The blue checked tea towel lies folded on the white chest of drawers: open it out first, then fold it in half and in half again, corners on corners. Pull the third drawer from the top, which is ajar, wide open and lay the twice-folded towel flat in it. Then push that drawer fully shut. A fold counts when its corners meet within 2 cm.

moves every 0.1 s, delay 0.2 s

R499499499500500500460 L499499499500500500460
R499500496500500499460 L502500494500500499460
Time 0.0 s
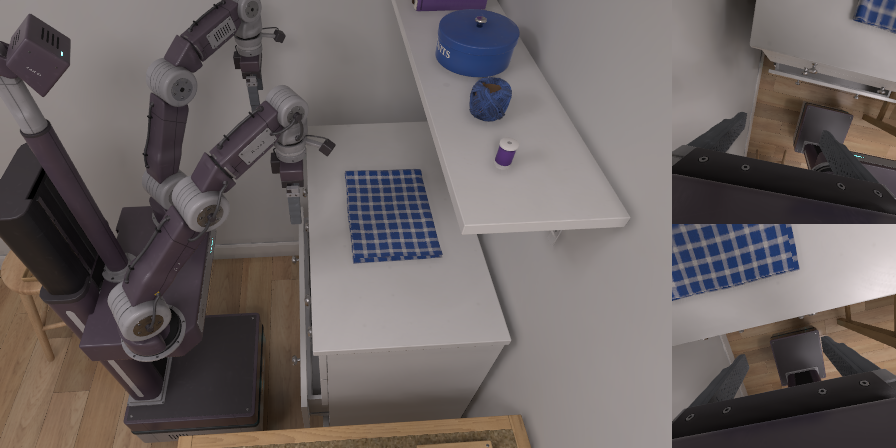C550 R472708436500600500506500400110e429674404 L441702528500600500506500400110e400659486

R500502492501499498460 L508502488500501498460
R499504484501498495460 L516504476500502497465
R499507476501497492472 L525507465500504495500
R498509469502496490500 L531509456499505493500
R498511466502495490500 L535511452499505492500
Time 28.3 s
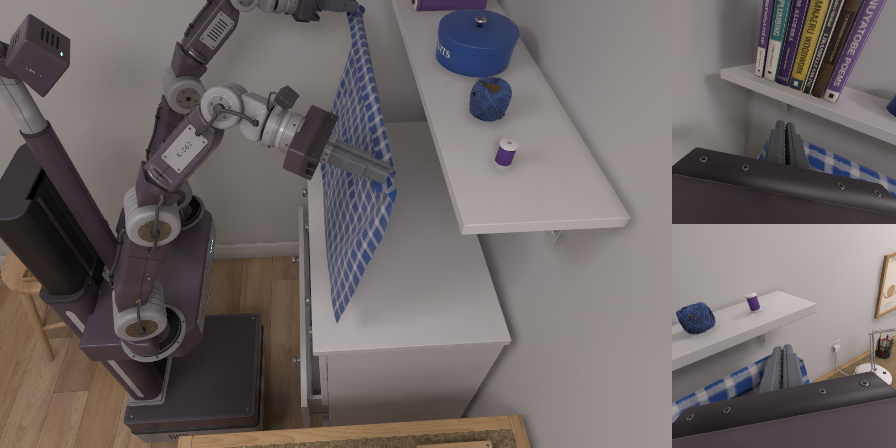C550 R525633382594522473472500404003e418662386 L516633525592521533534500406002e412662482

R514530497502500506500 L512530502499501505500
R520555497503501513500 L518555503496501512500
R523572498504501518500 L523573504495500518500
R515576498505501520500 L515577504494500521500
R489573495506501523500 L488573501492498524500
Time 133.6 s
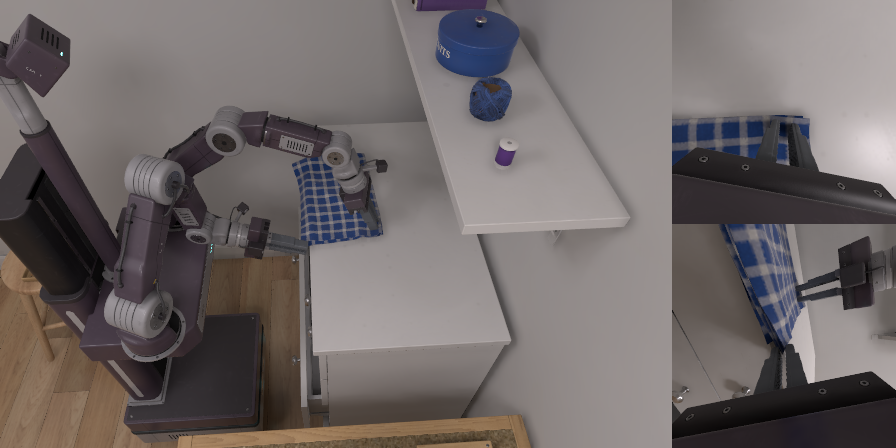C550 R477749433596526496526404502008e404670417 L522747451537593495485500401015e434676463

R499500500500500500497
R498500500
R496499501
R495499501
R495499501
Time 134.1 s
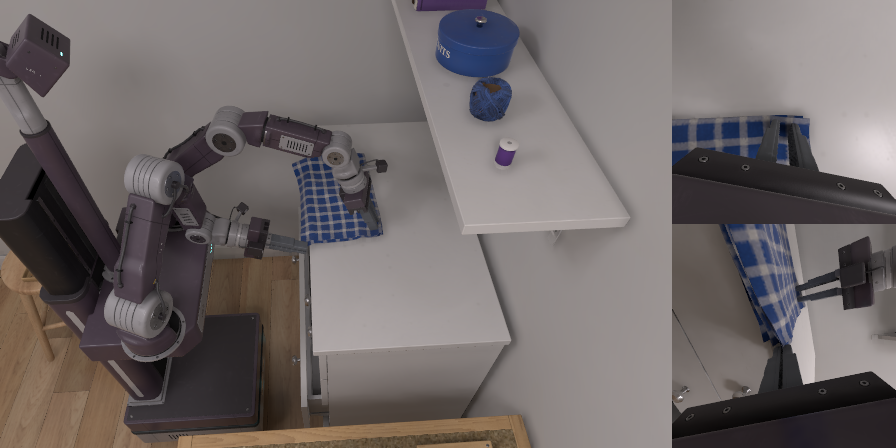C550 R476749433596526496526404502002e404670417 L522747451537593495485500401015e434676463

R496499501
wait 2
L500500500
hold
R499499499500500500540
R499499499500500500540
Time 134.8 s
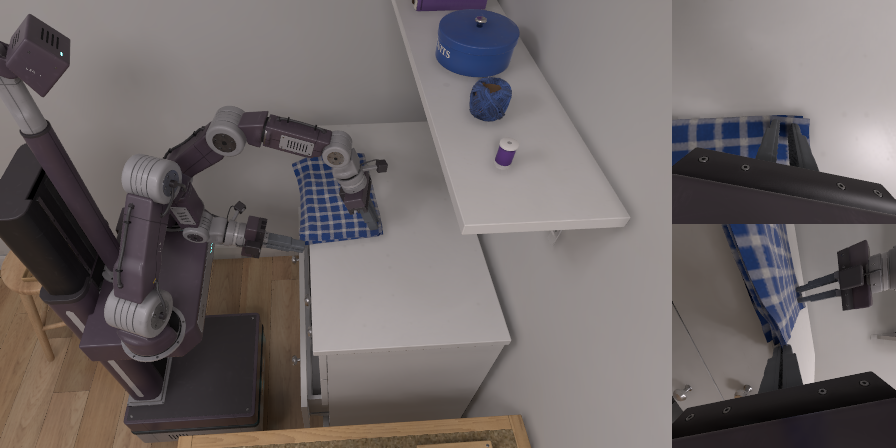C550 R475748433596526496526404502002e403670417 L522747451537593494485500401016e434676463

R499500500501500500540
R499500500501500500521
hold
hold
hold
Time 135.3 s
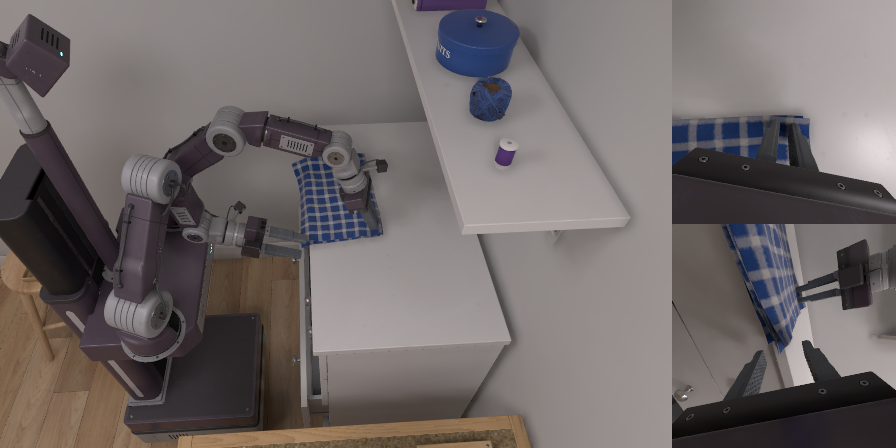C550 R475748433596526496526404501055e403670417 L522747451537593494485500401016e434676463

hold
R498499499 L499499499
R493500499500500501500 L499496500
R488501499500499502500 L498492500
R483501499500499503500 L497487501
R480502500500499504500 L495483502
R481502503500498505500 L491479505
R484502505500497506500 L488477507
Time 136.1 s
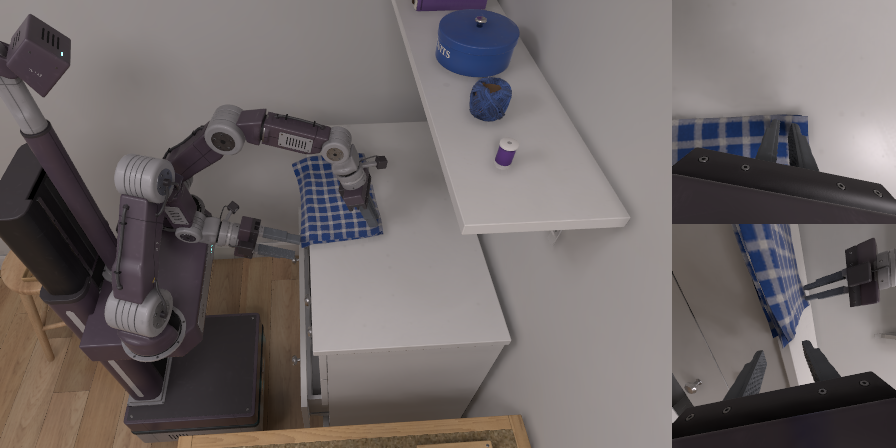C550 R468749433595530497530405502055e398668416 L521742452537593495485500401016e433675463

R488501505501498505500 L489480507
R492501504501499504500 L492486505
R496500502500499502500 L496493502
hold
L499500500
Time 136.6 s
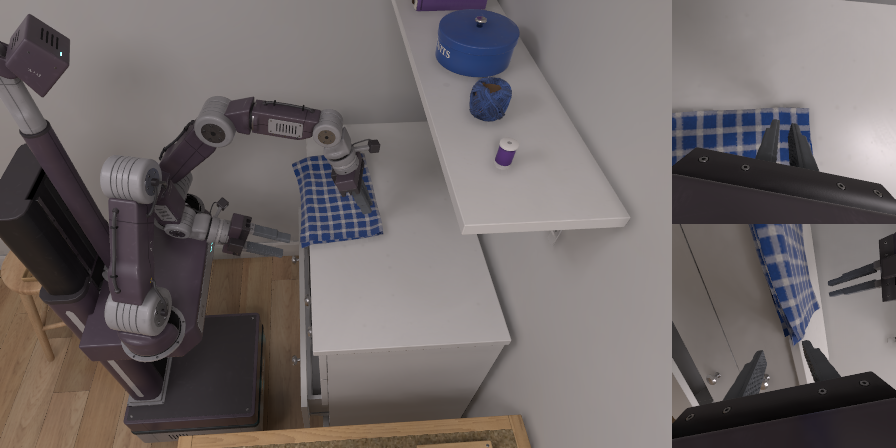C550 R463750436593537500537407502055e395666412 L517734455537593494485500401016e428671465

hold
hold
R502498501501500498488 L495499509500496500500
R504496503501499495500 L489499521500492501500
R506493506501498492500 L483499536500488502500
R508491507502497490500 L479500545500485502500
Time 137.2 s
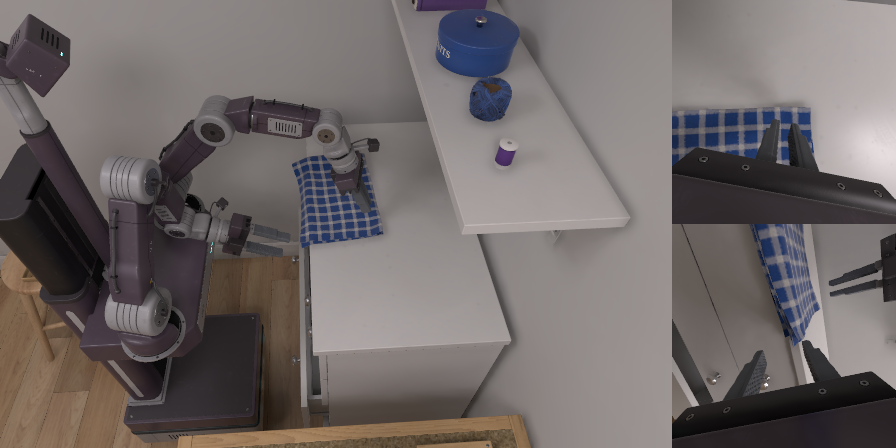C550 R463750436593537501537407502055e395666412 L516734456537593495487500401016e427670465

R509492507502497489500 L479502547500485502500
R509494505501498490500 L481505545501488502500
R510495503501499492500 L484511541501493501500
R511497502501499493500 L487515537
R511498501500499494500 L490515532
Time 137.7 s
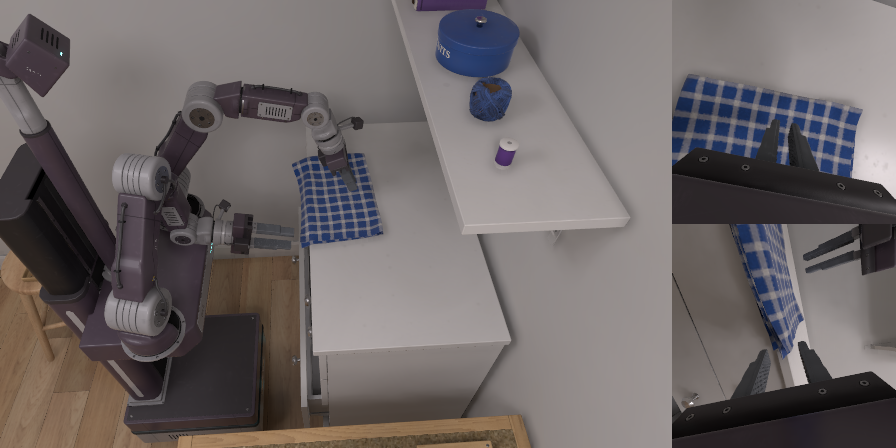C550 R468746439598521505521402501043e398671420 L507735478534594503511499401016e420665472

R511498500500500495500 L491514526
R510499500501500496500 L494511517
R509500500 L497508508
R508500499500500499500 L499506504
R508500499500500499500 L499505503
